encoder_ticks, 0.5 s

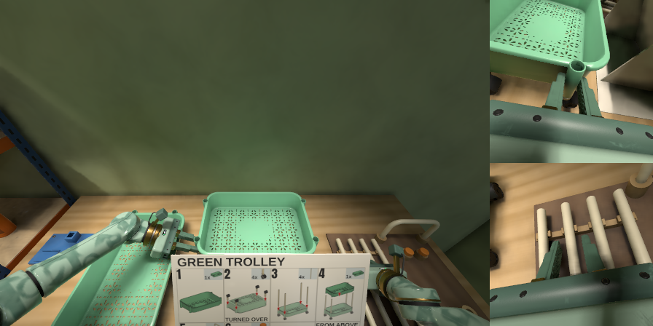R joints -1 62 -40 106 0 -38 -93, 415 -376 828, 74 0 -67, 0 -100 -1, 32. L joints 35 43 -54 76 142 -70 102, 438 155 884, 0 -90 -44, -100 0 0, 21. Torso joints 406. Base. Head 0 38. Camera 130 0 1456, 79 0 -61, 0 -100 0
2038,2755,1596,3258,2043,1613,995,32,2447,2534,1434,2909,3668,1249,3214,21,406,0,0,2048,2049,2478

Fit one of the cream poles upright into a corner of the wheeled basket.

2037,2756,1597,3259,2044,1612,995,0,2449,2534,1432,2910,3665,1250,3218,0,406,0,0,2048,2048,2479
